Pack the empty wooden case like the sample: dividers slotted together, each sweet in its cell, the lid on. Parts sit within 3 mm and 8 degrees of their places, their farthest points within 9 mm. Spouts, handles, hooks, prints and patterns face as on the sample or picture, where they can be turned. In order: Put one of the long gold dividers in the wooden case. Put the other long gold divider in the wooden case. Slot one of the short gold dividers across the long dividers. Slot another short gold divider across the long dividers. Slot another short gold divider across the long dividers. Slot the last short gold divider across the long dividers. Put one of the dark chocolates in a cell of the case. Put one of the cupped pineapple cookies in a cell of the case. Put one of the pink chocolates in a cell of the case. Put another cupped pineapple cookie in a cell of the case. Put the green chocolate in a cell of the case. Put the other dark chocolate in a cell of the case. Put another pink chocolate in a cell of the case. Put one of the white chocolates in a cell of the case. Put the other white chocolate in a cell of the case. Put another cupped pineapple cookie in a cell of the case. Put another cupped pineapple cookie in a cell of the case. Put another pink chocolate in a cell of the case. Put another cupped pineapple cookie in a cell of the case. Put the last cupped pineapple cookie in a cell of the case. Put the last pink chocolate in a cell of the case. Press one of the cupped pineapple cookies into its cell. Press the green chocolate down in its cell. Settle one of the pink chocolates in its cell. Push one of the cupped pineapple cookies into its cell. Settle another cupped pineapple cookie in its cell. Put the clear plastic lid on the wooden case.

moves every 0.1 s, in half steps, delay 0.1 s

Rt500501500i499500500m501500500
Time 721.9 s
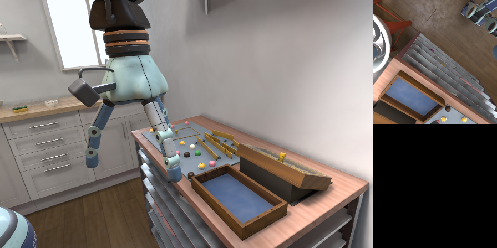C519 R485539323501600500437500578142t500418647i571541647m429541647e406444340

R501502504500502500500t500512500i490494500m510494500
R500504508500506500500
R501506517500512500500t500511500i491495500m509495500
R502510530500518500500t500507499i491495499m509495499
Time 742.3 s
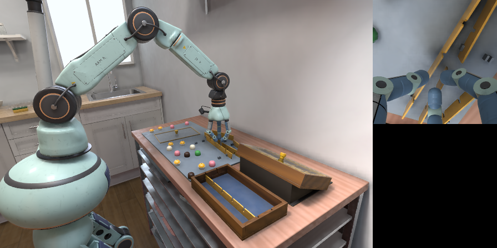C519 R534594460500600500593500536016t500483646i514508646m486508646e469478439

R502514500
R502510500
R500504500
hold
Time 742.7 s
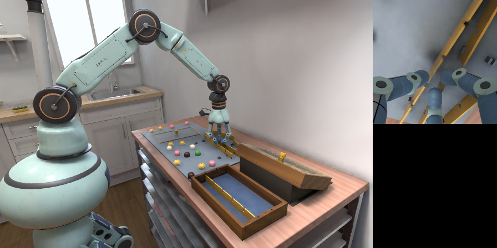C519 R534597460500600500593500536016t500483646i514508646m486508646e469480439

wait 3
R500502498
R500504498
R500508500
R500508500
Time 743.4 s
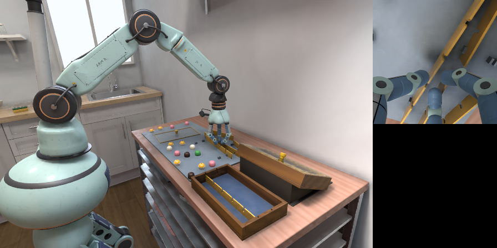C519 R534597460500600500593500536016t500483646i514508646m486508646e470480439

R500508500
R500508500
R500506500
R500504500
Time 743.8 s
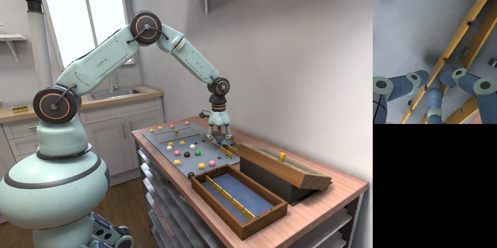C519 R534599460500600500593500536016t500483646i514508646m486508646e470481440

R498504500
R498504500
R500502500
hold
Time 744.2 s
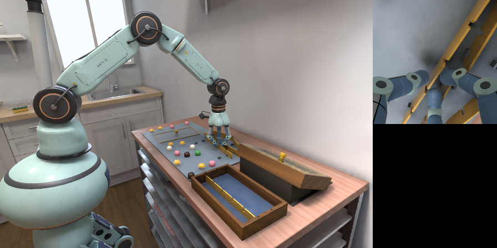C519 R534600460500600500593500536016t500483646i514508646m486508646e470481440

hold
Rt500504500i496498500m504498500
hold
Rt500504500i496498500m504498500
Rt500504500i496498500m504497500
Rt500504500i496498500m504498500
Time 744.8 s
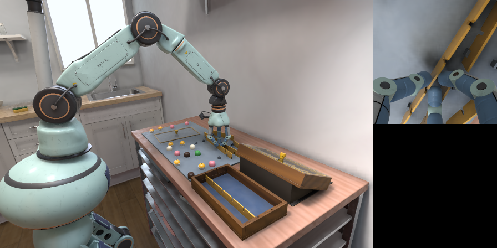C519 R534600460500600500593500536009t500487646i511506646m490506646e470481440

Rt500504500i496497500m504497500
Rt500499500i495497500m500500499
Rt500501499i497498499m501499499
Rt500510495i489493493m512493493
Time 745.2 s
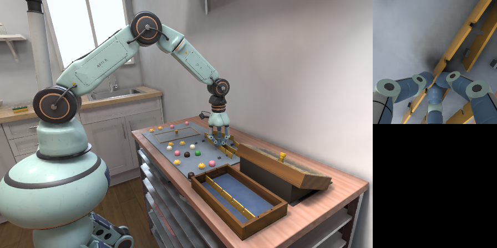C519 R534600460500600500593500536004t500489647i508505647m492505647e470481440

Rt500519490i480488484m522487485
Rt500524485i474484476m528484477
Rt500522486
Rt500522486
Ri475485478
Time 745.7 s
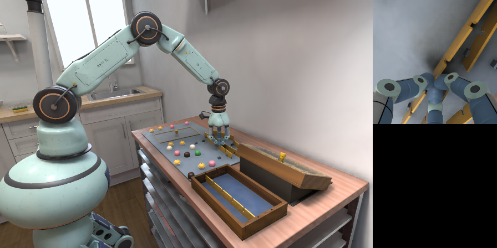C519 R534600460500600500593500536000t500491646i505504646m495504645e470481440

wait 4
R500494500
R500486500
R500472498
R499458496
R490454483
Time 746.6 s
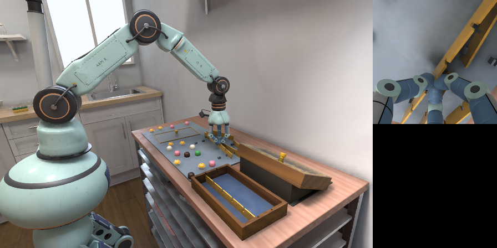C519 R534595460500600500593500536000t500491646i505504646m495504645e468478439

R481460461500498500500
R474470436
R468482415500496500500
R468490403
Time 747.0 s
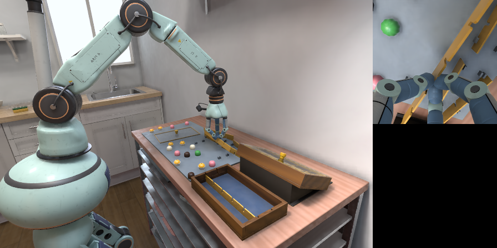C519 R530588451501600500593499537000t500491646i505504646m495504645e464471434

R472496398500496502500
R482500397500496502500
R491500394498496502500
R499500393498496500500
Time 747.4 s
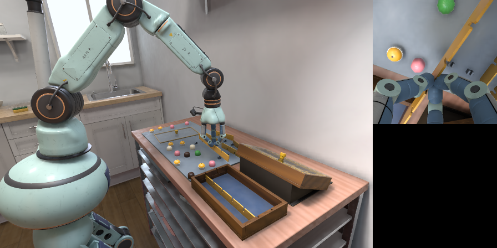C519 R525587429500600501592499540000t500491646i505504646m495504645e461465424

R509500394500494500500
R517500397
R527500399498496500500
R535502399498496500500
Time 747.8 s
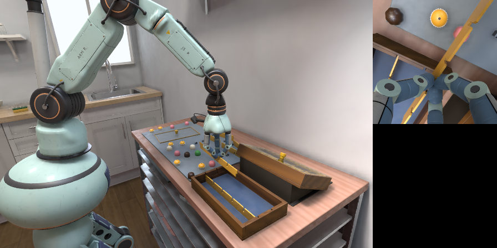C519 R527587403500600501590500543000t500491646i505504646m495504645e463467411

R540502404500496500500
R543504415500496500500
R541508430
R530512453
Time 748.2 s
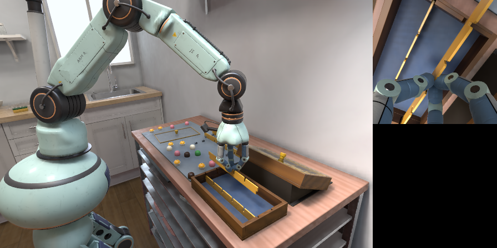C519 R535587385500600501589500546000t500491646i505504646m495504645e468473403

R518514472
R510510487
hold
R500502500498500500500
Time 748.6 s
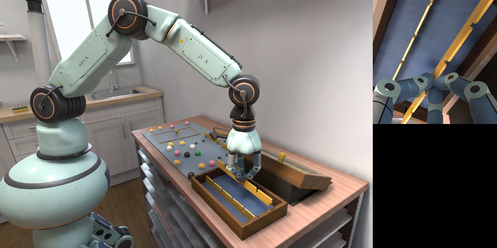C519 R539590378500600501589500546000t500491646i505504646m495504645e471478399

hold
hold
R498500500498498498500
R498502502499498496500
